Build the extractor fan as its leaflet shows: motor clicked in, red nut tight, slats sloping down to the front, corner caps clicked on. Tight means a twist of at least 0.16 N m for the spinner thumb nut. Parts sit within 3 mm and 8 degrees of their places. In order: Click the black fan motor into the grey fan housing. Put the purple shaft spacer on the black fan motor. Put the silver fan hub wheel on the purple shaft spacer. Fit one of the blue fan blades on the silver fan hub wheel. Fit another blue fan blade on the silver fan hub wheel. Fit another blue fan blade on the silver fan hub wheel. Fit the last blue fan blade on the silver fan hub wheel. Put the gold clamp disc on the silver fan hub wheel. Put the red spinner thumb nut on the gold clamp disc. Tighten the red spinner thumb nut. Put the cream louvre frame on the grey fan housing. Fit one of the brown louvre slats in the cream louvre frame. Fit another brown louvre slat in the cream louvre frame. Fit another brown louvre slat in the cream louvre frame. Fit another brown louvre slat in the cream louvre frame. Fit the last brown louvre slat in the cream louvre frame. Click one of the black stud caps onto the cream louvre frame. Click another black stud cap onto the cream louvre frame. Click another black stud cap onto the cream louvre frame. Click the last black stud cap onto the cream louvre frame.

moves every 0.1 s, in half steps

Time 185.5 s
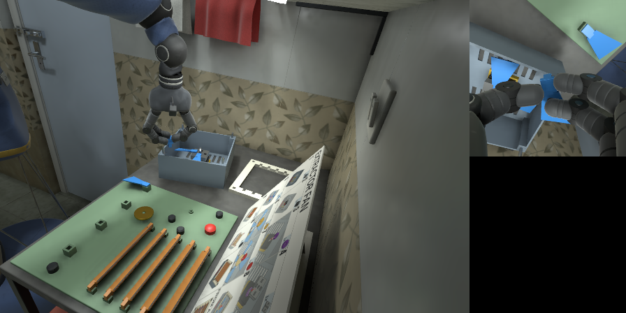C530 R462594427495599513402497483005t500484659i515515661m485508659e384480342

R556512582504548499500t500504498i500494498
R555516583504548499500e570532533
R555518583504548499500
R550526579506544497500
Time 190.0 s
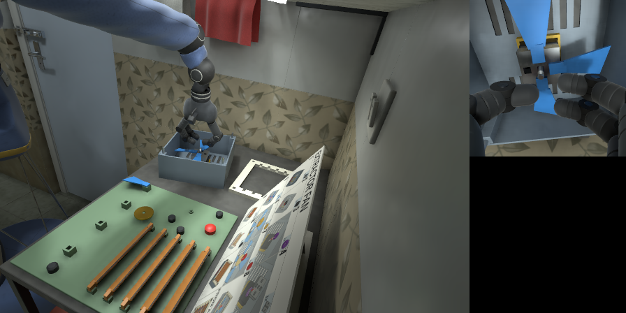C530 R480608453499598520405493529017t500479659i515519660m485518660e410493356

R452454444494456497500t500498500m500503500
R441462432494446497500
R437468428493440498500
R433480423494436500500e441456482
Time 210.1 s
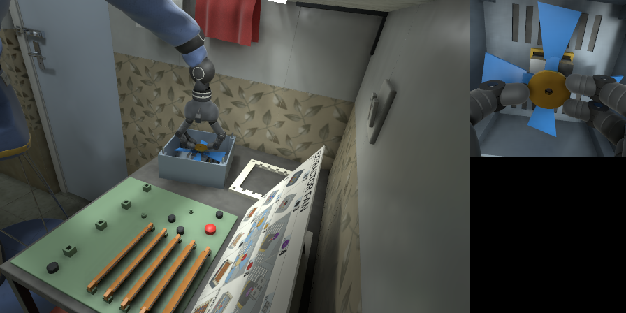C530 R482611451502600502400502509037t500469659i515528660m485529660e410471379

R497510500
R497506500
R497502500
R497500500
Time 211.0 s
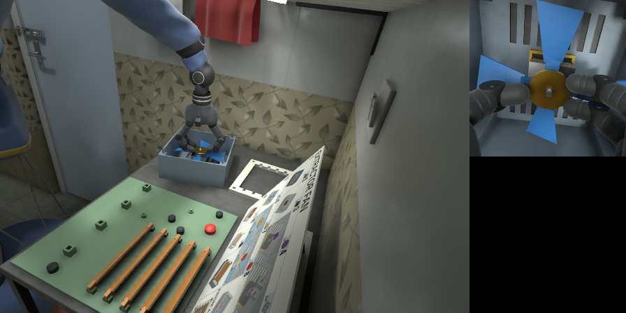C530 R482614451502600502400502509038t500469659i515529661m485529660e411473379

Rt500498500i500502500m500502500
Rt500497500i500503500m500503500
Rt500496499i500505500m500505500
Rt500496500i500505500m500505500
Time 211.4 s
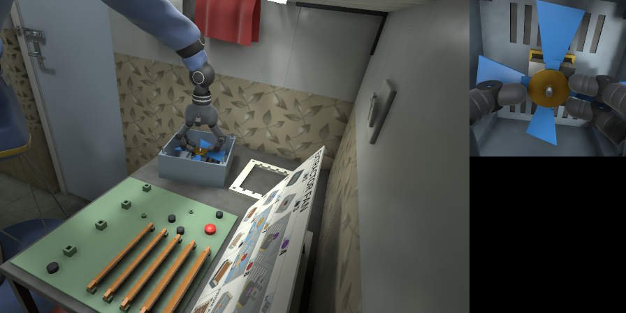C530 R482614451502600502400502509043t500466659i515531661m485531661e411472379

Ri500504499
Rt500499500i500502499
hold
R497494500
hold
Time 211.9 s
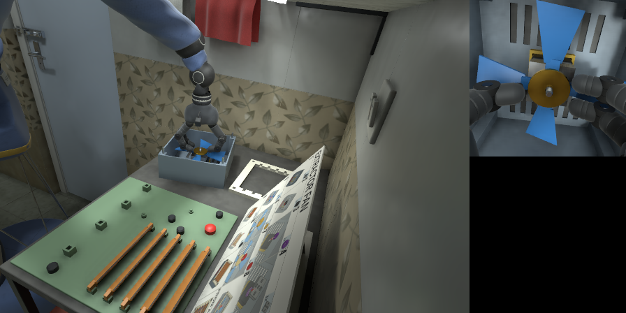C530 R482614451502600502400502509049t500464659i515535660m485535661e411472379

R496492501
R497488497
R499480493
R500470480499498499500t500505500i500495500m500495500
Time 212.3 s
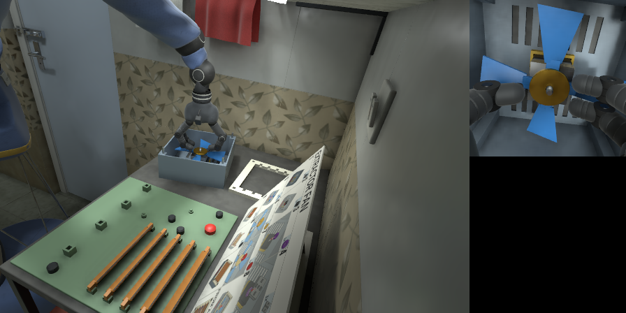C530 R482612450502600502400502509049t500464659i515535660m485535661e410472378

R504462463499496499500
R507458446500496500500
R512456428499494501500i500499499m500499499
R515462414499492501500i500499500m500499500
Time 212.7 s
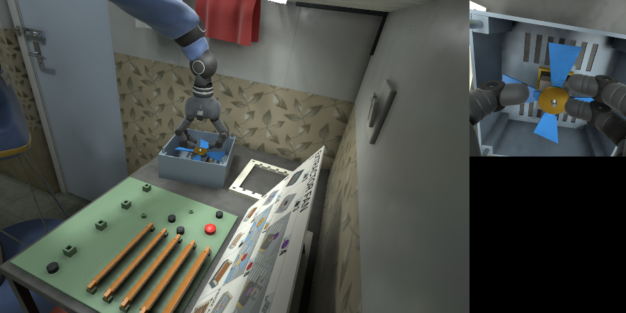C530 R484603438502600502400502505039t500469659i515530660m485530660e403468372

R515472406499492501500
R515486403497494500500m500499500
R516498404497494500500
R516512404497492500500e495508486
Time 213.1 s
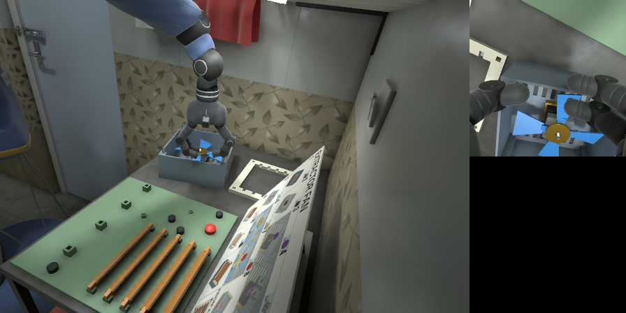C530 R488600420502600502400502500039t500469659i515530660m485530660e396468365

R515526406497492500500
R515534406497492500500
R515540406497492500500
R515540408497494500500
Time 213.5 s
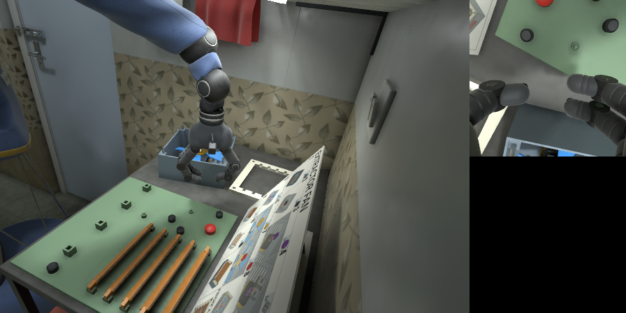C530 R493608396501600501400501493039t500469659i515530660m485530660e396472360

R513540410497494500500
R512536420497494500500
R510532430497494500500
R507524444
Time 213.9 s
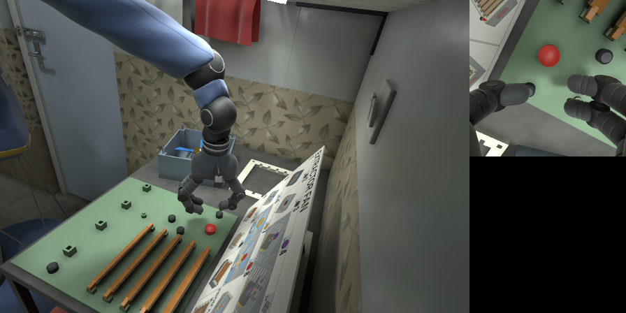C530 R496617377499600500401499488039t500469659i515530660m485530660e398477357

R505516462499498499500
R503508477499498499500
R499502490
R497498497
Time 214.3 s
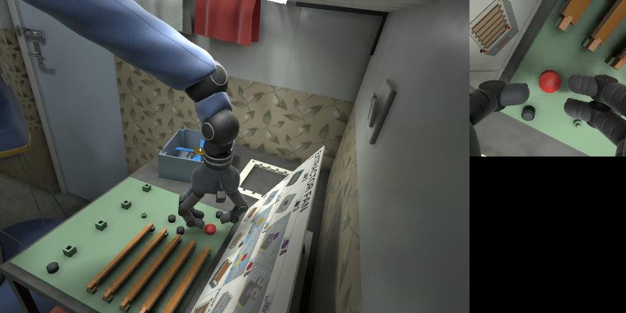C530 R498621371499600500401499487039t500469659i515530660m485530660e399479356

hold
hold
R497504500
R497514500
R499526501
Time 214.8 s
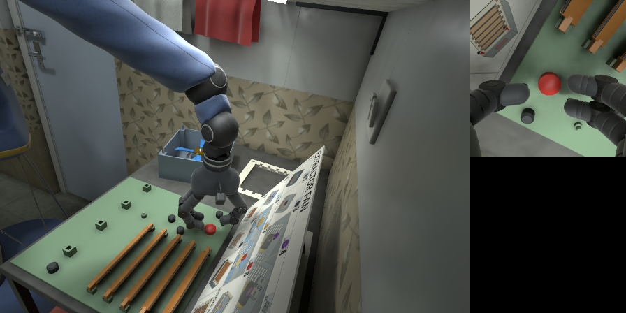C530 R498622371500600500401500487039t500469659i515530660m485530660e399480355

R499530501
R497522500
R497510500
hold
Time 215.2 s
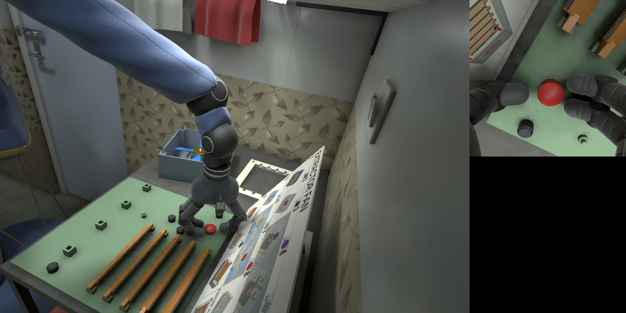C530 R498628371499600500401499487039t500469659i515530660m485530660e401483355

hold
Rt500504500i500496500m500496500
Rt500505500i500495500m500495500
Ri500495500m500495500
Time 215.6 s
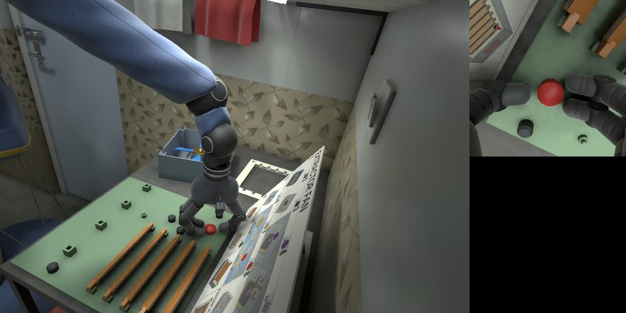C530 R498628371500600500401500487033t500471659i515527660m485527660e401483355

Rt500503500i500495500m500495500
Rt500503500i500495500m500495500
Ri500495500m500495500
Rt500503500i500495500m500495500
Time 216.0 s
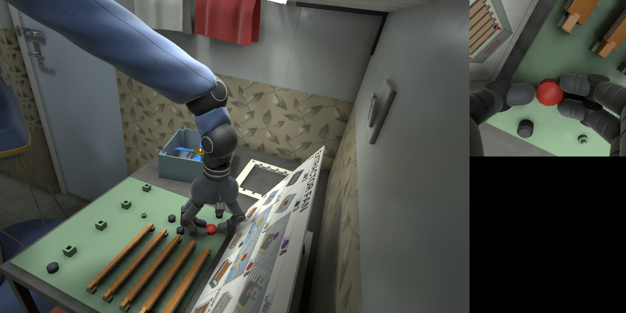C530 R498628371500600500401500487024t500475659i515521660m485521660e401483354

Rt500504500i500495500m500495500
Rt500500499i500500499m500499499
Rt500503497i500498498m500497498
Rt500507496i500495497m500495497
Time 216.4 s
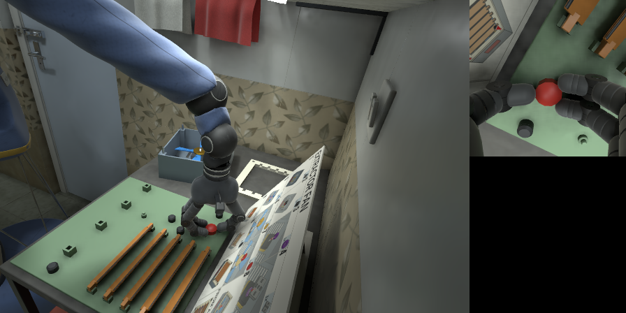C530 R498628371500600500401500487021t500476658i515520660m485519660e401483354

Rt500509495i500493497m500493497
Rm500493497
Rt500509496i500492497m500491496
Rt500508497
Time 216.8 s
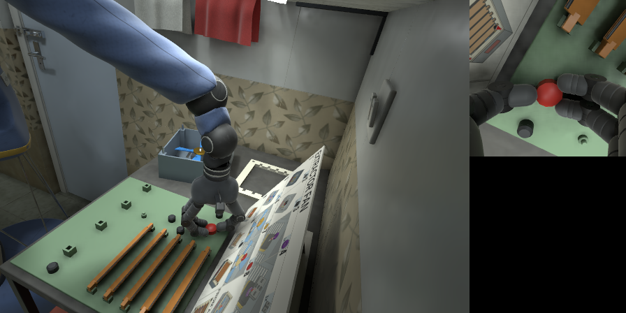C530 R498628371500600500401500487019t500477657i515519660m485519660e401483354

hold
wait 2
R496492501
R497486503499498499500
R497478506499496499500
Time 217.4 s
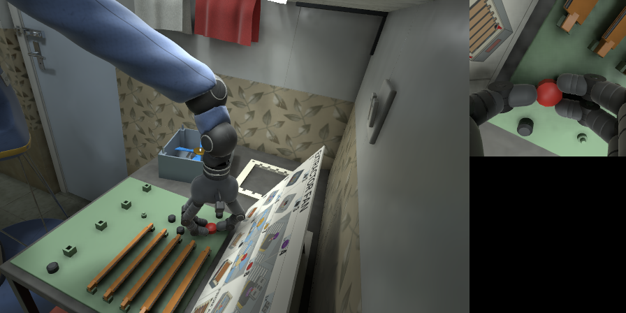C530 R498627371500600499401500486019t500477657i515519660m485519660e401482355

R494468517500488500500
R491460531500478500500
R488452548500464500500
R484446565500452500500
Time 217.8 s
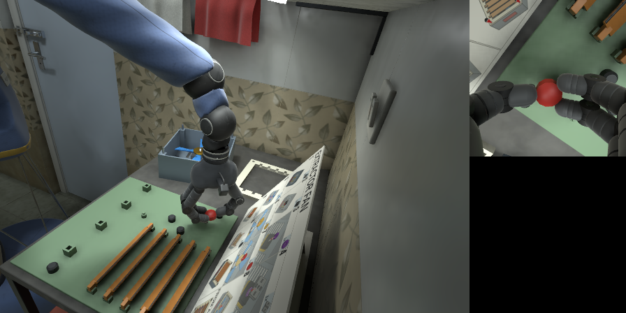C530 R496619378500600499405500469019t500477657i515519660m485519660e399475359

R481446579501444501500
R481446584501438501500e500450561
R481448587500434500500e499454559
R479456589500434500500e501484524
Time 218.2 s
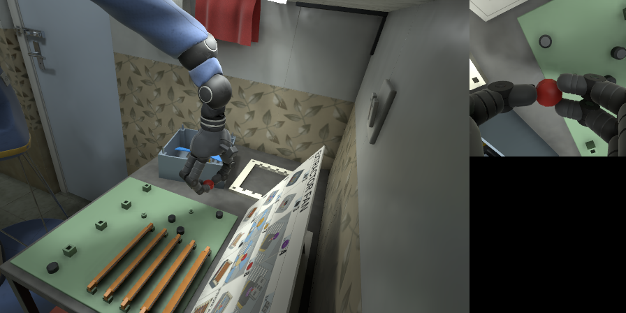C530 R493608396500600499429499429019t500477657i515519660m485519660e396463372

R479466589501434501500e507510493
R481474587501434501500e516520490
R479484589501434501500e520514506
R479490589501434501500e525514512
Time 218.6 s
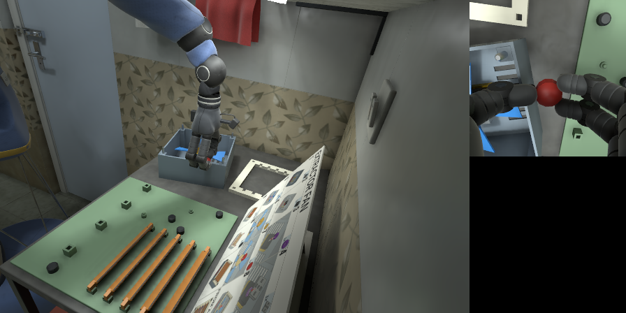C530 R489603416500600499473499404019t500477657i515519660m485519660e397463372

R479494591500434500500e529514516
R481500587500436500500e529508528
R481506584501436501500e535516522
R481510584501438501500e535516525
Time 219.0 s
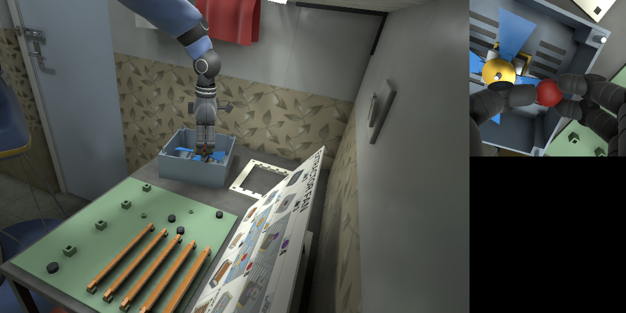C530 R485603433500600498518498402019t500477657i515519660m485519660e403464378

R484514573501446501500e533514526
R484514562501454501500e535526511
R486512544503468500500e528528501
R491512525501480499500t500507498i500491496e518516505
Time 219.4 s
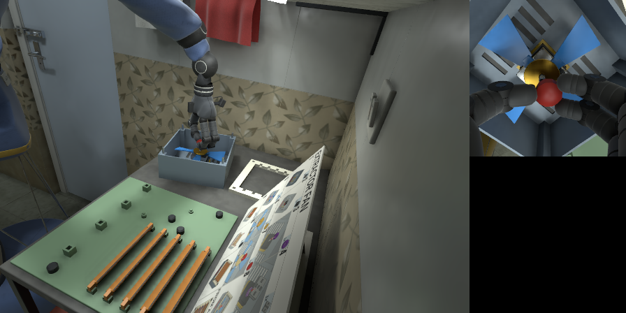C530 R482607449500600499556499417019t500477657i515519660m485519660e409468382

R495504513501490499500
R497500506
hold
hold
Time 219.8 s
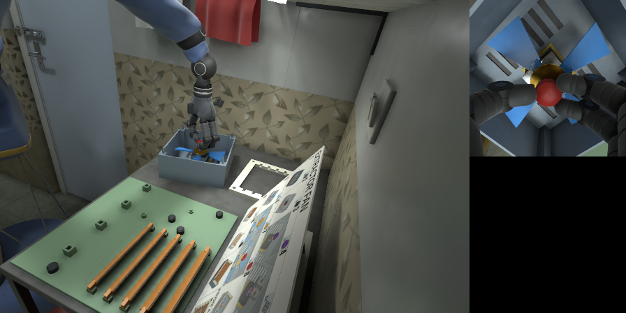C530 R481608451500600499560499420019t500477658i515518660m485519660e410468383

hold
R497498500
R497500500
R499504501499500501500
R500506500500500503500
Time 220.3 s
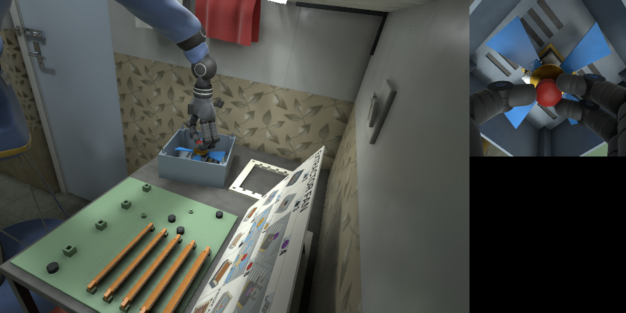C530 R481609451499600499560500420019t500477658i515518660m485519660e410468384

R500506500
R497506500
R494506500
R497504500
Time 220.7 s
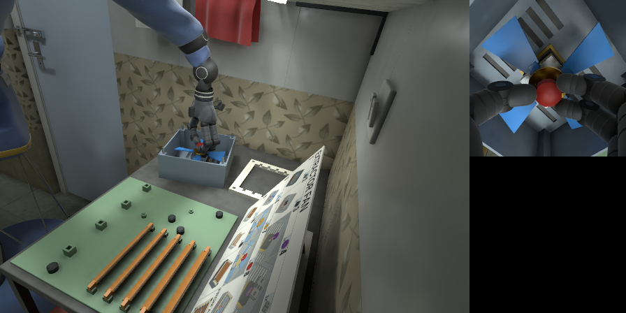C530 R482611451499600499559500420019t500477658i515518660m485519660e411470383

R497504500
hold
hold
R499500501
Rt500506498i500494497m500493496
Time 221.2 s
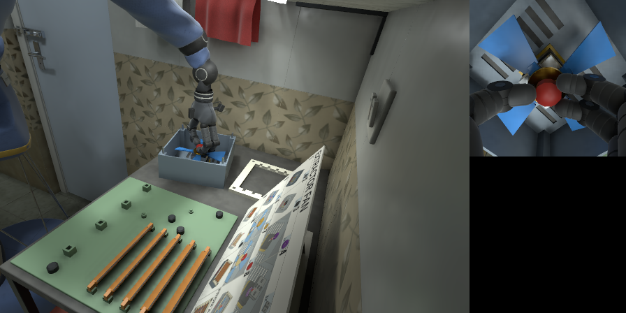C530 R482612451499600499559500420020t500476659i515518660m485519660e412470383

hold
Rt500508497i500493496m500492496
Ri500492496m500491495
R499498501500504500500
R499498501500522500500t500509497
R497498503500544500500m500491496
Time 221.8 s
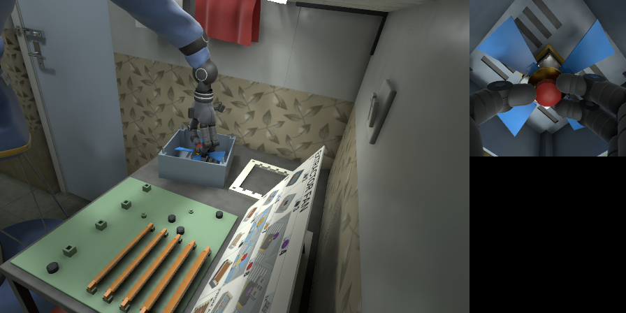C530 R482612451499600499553500415020t500476659i515518659m485519660e412471383

R499498501500570500500
R497498500500590500500
R497498500499598501500
R497498500499600501500
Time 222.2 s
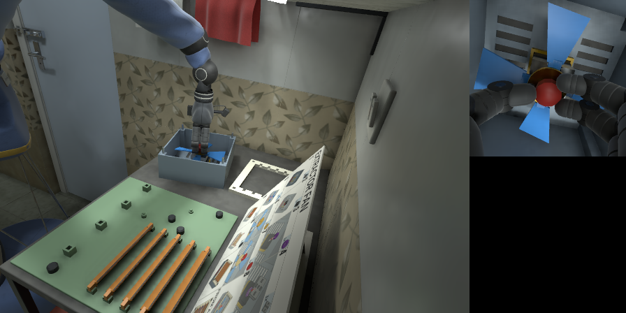C530 R482612451498600499494499400020t500477659i515518660m485519660e414476378

R497498503499600499500
R496498501499598499500
R496498501500596500500
R496498501500598500500
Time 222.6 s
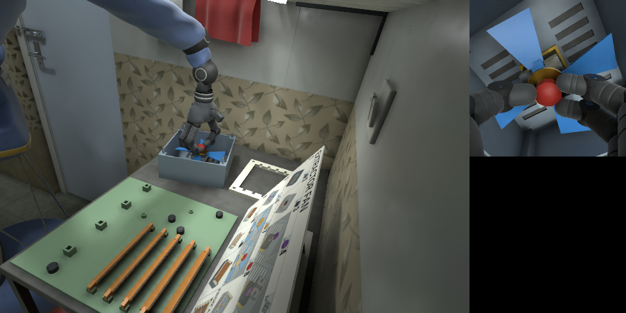C530 R482612451499600499427499432020t500477659i515518660m485519660e416483373

R496498501497596500500
R496498501497594500500
R497498503500594500500
R496498501500594500500
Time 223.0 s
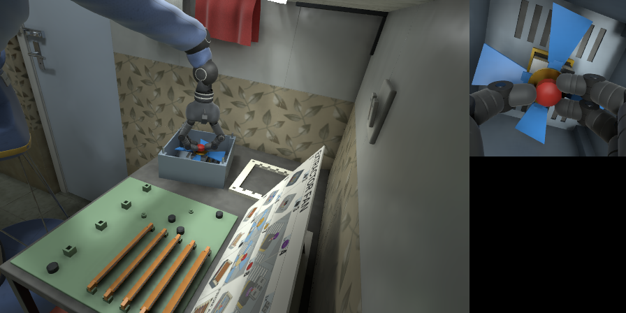C530 R482612451498600499400498499020t500477659i515518660m485519660e418488370

R496498501499592499500
R497498503499594499500e514534489
R497498503499594499500
R497498503500594500500
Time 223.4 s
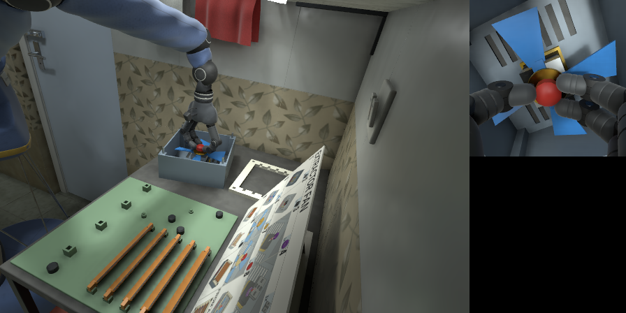C530 R482612451499600499419499559020t500477659i515518660m485519660e420494367

R497498503499592501500
R497498503497592500500
R497498503499594499500
R499498501499592499500
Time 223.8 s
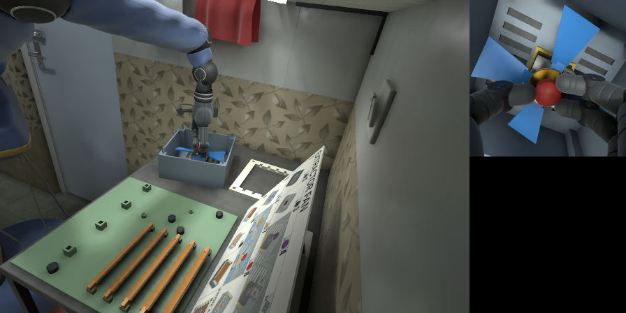C530 R482612451499600499487501599020t500476659i515518660m485519660e421498365

R499498501500592500500
R499498501499594501500e510526496
R499498501499594501500
R499498501499594499500
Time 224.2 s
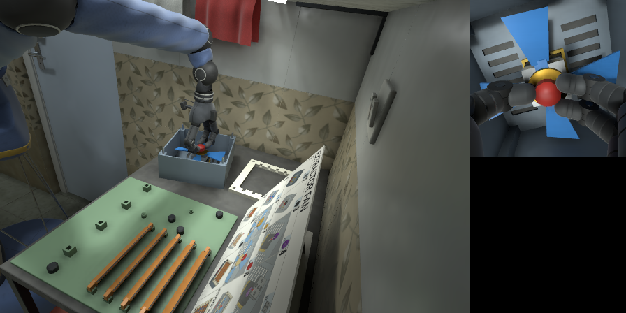C530 R482613451498600499555501584020t500476659i515518660m485519660e422503364

R499498501499594499500
R499498501499590501500
R499498501499574501500e501490507
R499498501500556500500e494468514
